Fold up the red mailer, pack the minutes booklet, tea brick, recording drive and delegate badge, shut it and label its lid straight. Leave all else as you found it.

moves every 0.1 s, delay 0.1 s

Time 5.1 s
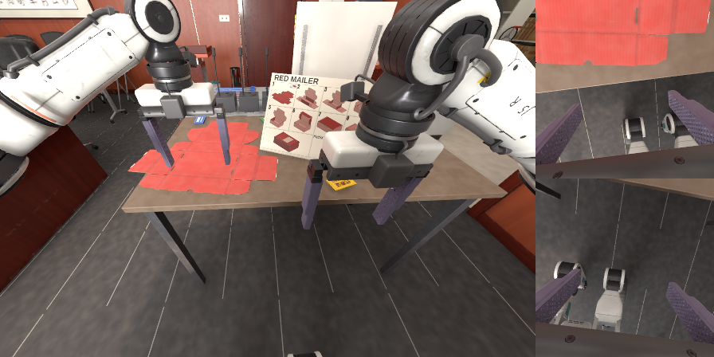C542 R532573295500600500600500506128e599539290 L455569336500600500600500506128e406534289 E496542

hold
R500498500 L500498500
R500493500e500492500 L500492500e500492500
R500485500e500485500 L500485500e500484500
R500479500e499481500 L500479500e500480500
R500475500e499478501 L500475500e501478500
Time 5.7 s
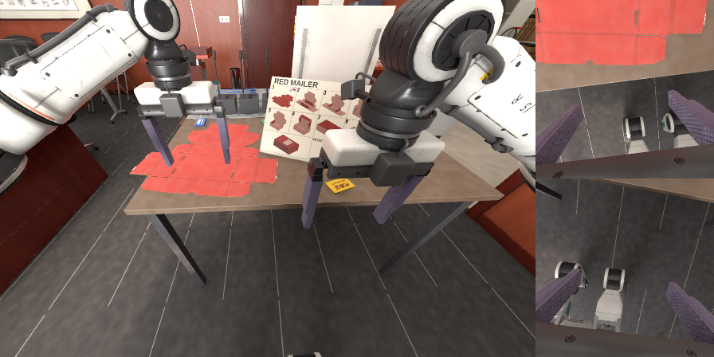C542 R532572295500600500600500506128e599539290 L455569336500600500600500506128e406534289 E496542

R500477500e499478500 L500477500e501478501
R500479500e500479500 L500479500e500480500
R500480500e500479500 L500480500e500480500
R500481500e500480500 L500481500e500480500
R500481500e500480500 L500481500e500480500
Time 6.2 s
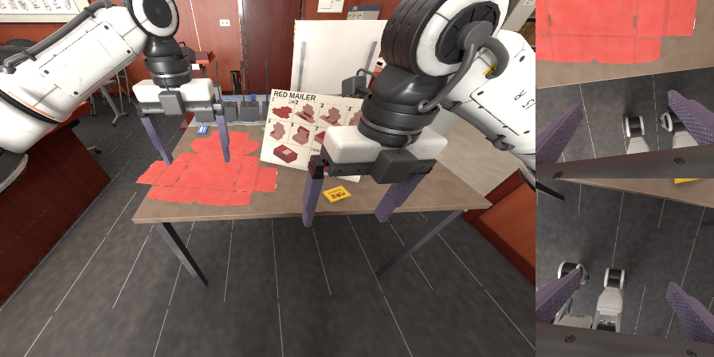C542 R532571295500600500600500506128e599539290 L455568336500600500600500506128e407534289 E496542

R500480500e500480500 L500480500e500480500
R500480500e500480500 L500480500e500481500
R500481500e500480500 L500481500e500481500
R500484500e500483500 L500484500e499483500
R500490500e501487499 L500490500e499487500
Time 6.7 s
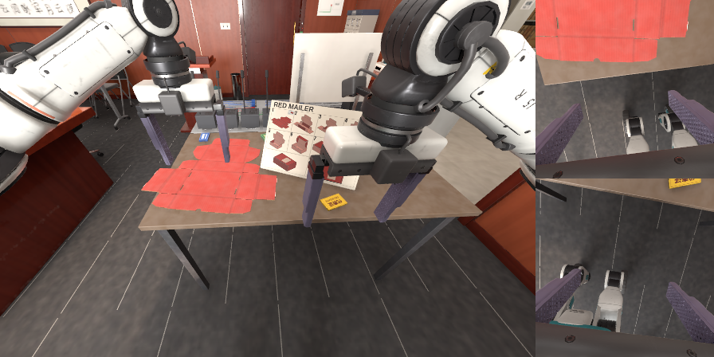C542 R532571295500600500600500506128e599539290 L455568336500600500600500506128e407534289 E496542

Le498495499
hold
hold
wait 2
R499500499
R497501496498501501500
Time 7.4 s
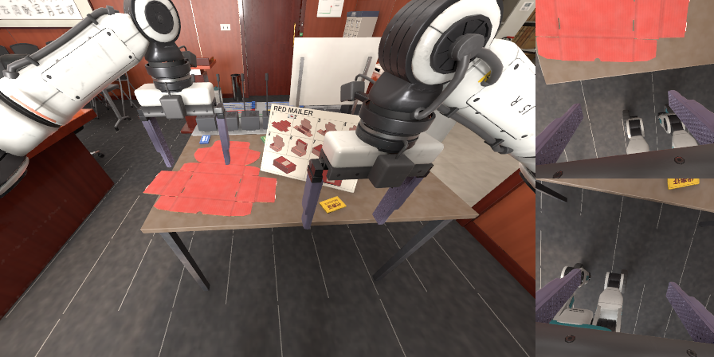C542 R532573295500600500600500506128e599538290 L455569336500600500600500506128e406534289 E496542

R495503492495502503500
R492504487492504504500e504502499
R489504483489506505500e503500498
R485503478486508506500e504504498
R482502474483510508500e506505496
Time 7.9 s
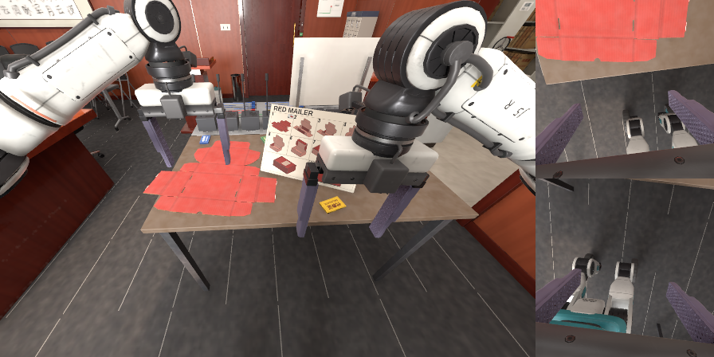C542 R528575290494599489600506499128e600539289 L455569336500600500600500506128e406534289 E496542

R480500470480512508500e508506495
R477495467477514508500e508507495
R473488466473517508500e507507495
R470481468469520508500e507506494
R468473472465523507500e508508493
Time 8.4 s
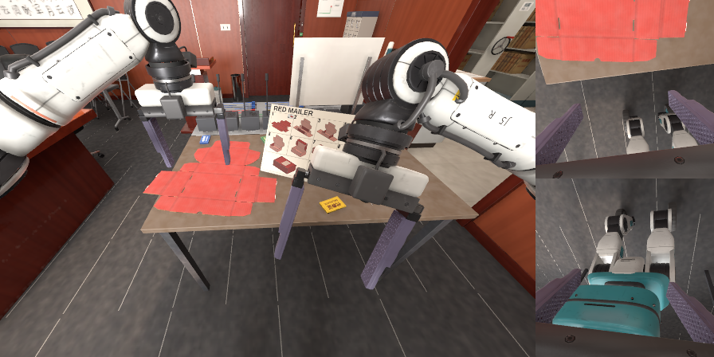C542 R516573273472585455594515469128e603542287 L455570336500600500600500506128e406534289 E496542

R466465480462525506500e509509492
R465459491458527504500e510509491
R466454505454529502500e511507490
R467452521450530500500e510509490
R470454540446531498500e510511489
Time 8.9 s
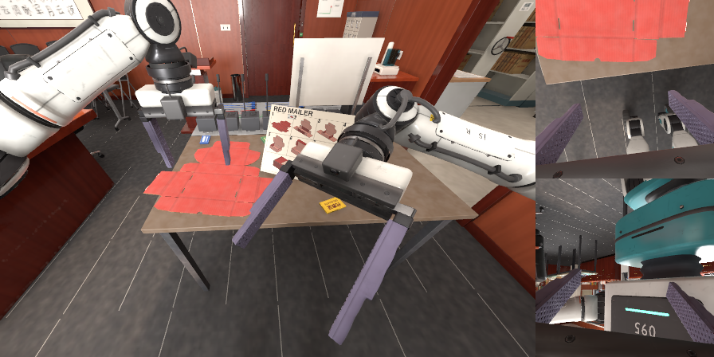C542 R497553265435535432566481428128e608546283 L455570336500600500600500506128e406534289 E496542

R475462559443531497500e511509488
R483475577440531497500e510508488
R493492591438530497500e511508487
R504512599436530497500e510508487
R514531602435529497500e510508487
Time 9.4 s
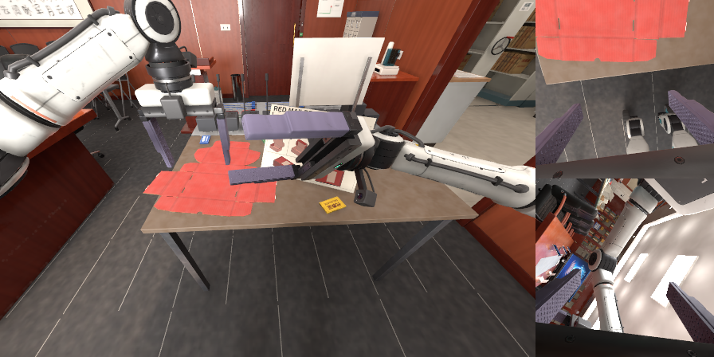C542 R486537301405481475527410467128e613551277 L455570336500600500600500506128e406534289 E496542

R524549599435529498500e508506489
R531564590436529499500e506503492
R536573577438528500500e503501496
R537577560441527501500e501503498
R536579542444526501500e499502501
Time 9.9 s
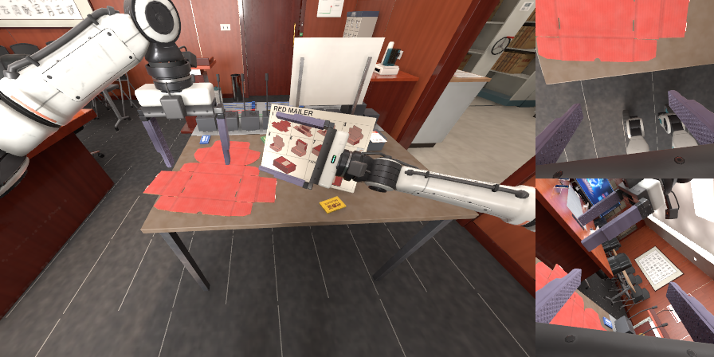C542 R500565351412498547535432564128e617552272 L455569336500600500600500506128e406534289 E496542

R534578524447524501500e497499504
R529571510450523501500e495499506
R522562498453521501500
R514550490457518500500
R506537484461516499500e487491516
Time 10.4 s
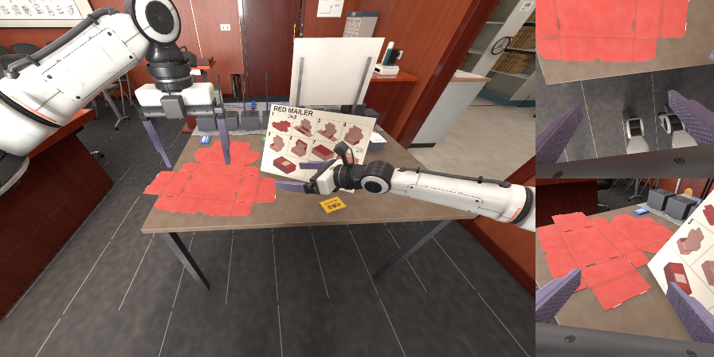C542 R517605362436552557570510570128e614552275 L455570336500600500600500506128e406534289 E496542

R499525482465514499500e483489519
R495515481469512498500e482487519
R493507480472510497500e481488518
R493501480476508496500e483488515
R492497480479507496500e483487514
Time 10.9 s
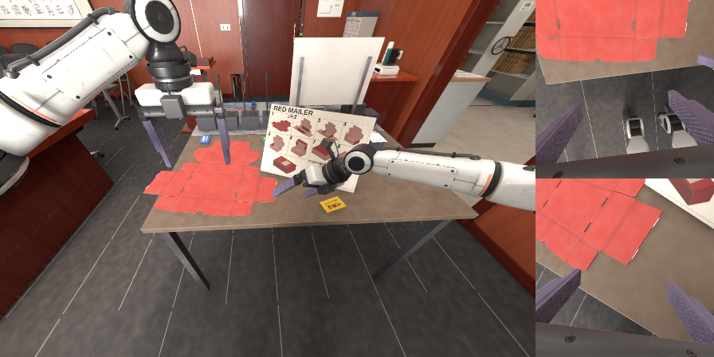C542 R517618352448581527585544530128e606547284 L455569336500600500600500506128e406534289 E496542

R493495481482506496500e484490512
R494494484485504497500e486490510
R496495486488503498500
R497495490491503498500
R497495493494502498500
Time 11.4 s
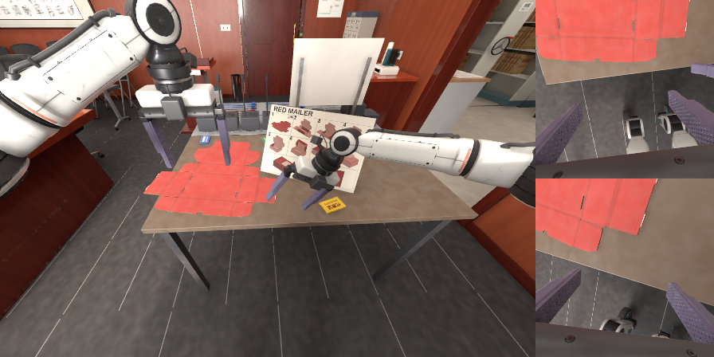C542 R513616343455589504589545506128e598542290 L455570336500600500600500506128e406534289 E496542

R499497496497501499500
hold
hold
R500500500
hold
hold
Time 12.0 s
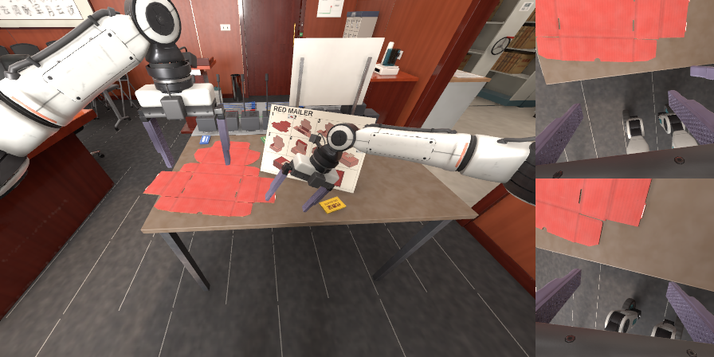C542 R512615340456590500590544501128e597541291 L455570336500600500600500506128e406534289 E496542

B500500505
B500500515
B500500525
R498500500 L498500500 B500500535
B500500544
B500500552
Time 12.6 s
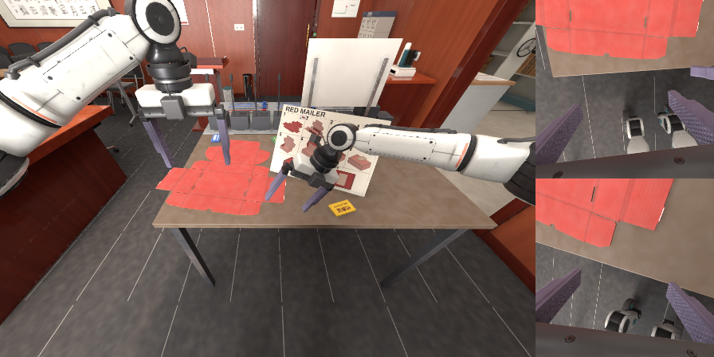C542 R512615341456590500590544501128e597541291 L455570336500600500600500506128e406534289 E496542

B500500559
R499500500 L499500499 B500500566
R499500500500499500500 B500500571
B500500574
B500500576
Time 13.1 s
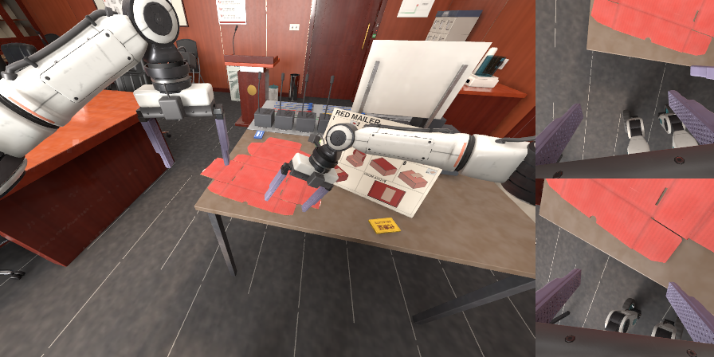C542 R512615341456590499590544502128e597541291 L454570336500600500600500506128e405534289 E496542

B500500577
B500500577
B500500576
B500500573
B500500568
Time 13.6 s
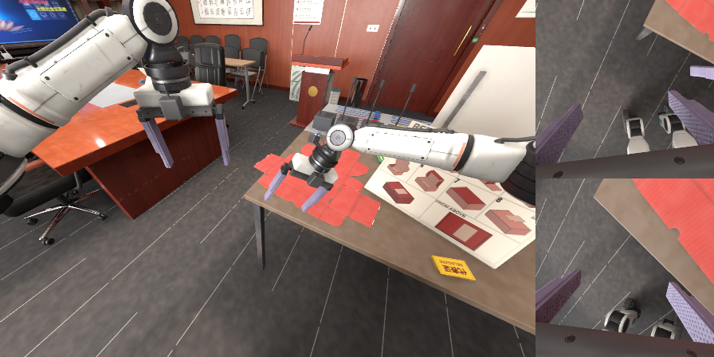C542 R512615341456590499590544502128e596541291 L455570336500600500600500506128e405534289 E496542

B500500562
B500500555
L501500500 B500500547
B500500538
R501500500 B500500529
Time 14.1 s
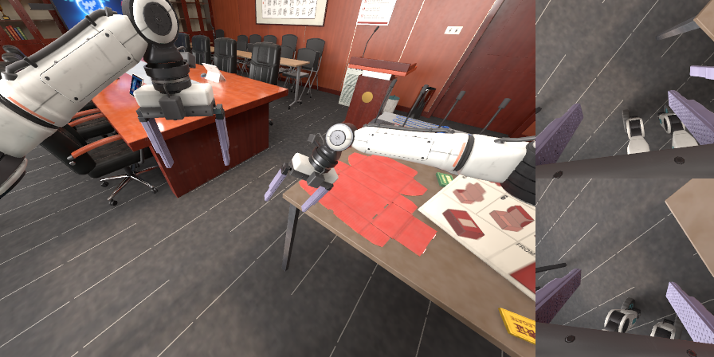C542 R512615341456590499590544502128e597541291 L455570336500600500600500506128e406534289 E496542

R501500500500501500500 B500500519
R501500500 L501500500 B500500509
R502500500 L502500501 B504500502
B512500500
B523500500
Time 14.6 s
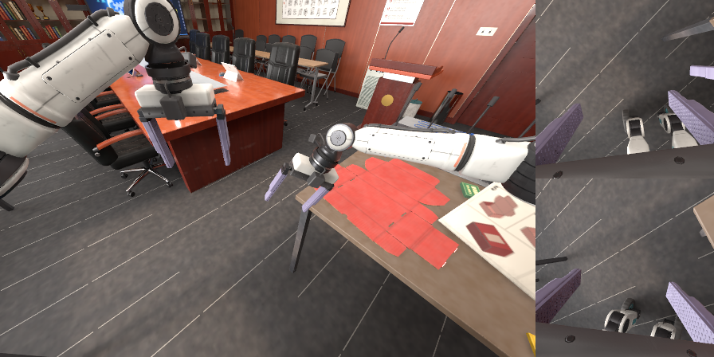C542 R512615341456590500590544501128e597541292 L455570337500600500600500506128e406534289 E496542

R499501501 B534500500
L499501501 B544500500
B552500500
B557500500
B561500500
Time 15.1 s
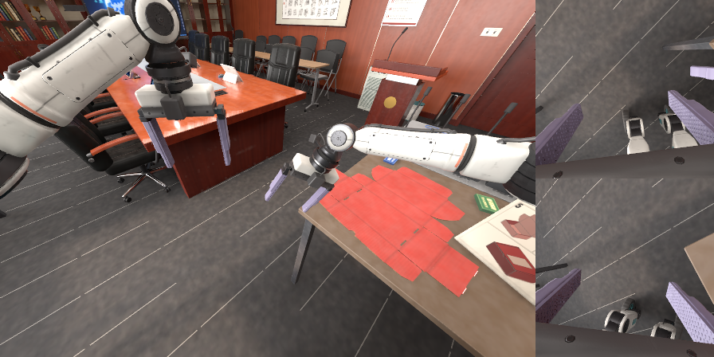C542 R512615341456590500590544501128e597541291 L455570336500600500600500506128e406534289 E496542

B564500500
B564500500
B563500500
B559500500
B554500500
